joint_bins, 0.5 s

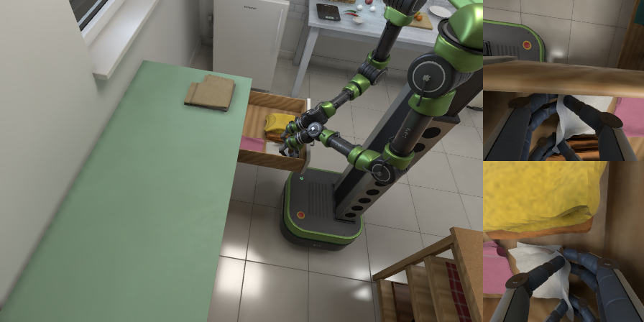R joints -45 -18 92 -42 -48 -113, 337 -53 46, 8 0 -100, -100 0 -8, 0, tips 0 -6 142, 12 8 144, -12 8 144. L joints -47 -17 91 -43 -49 -111, 338 38 46, 8 0 -100, 100 0 8, 0, tips 0 8 142, 12 -9 145, -12 -8 145. Torso joints 657. Base. Camera 557 922 1190, 0 -58 -82, -99 -14 9

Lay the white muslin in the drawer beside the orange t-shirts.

126 129 124 133 125 127 0 128 128 128 128 128 128 128 128 128 127 128 126 134 127 126 0 128 128 128 128 128 128 128 128 128 128 128 128 128
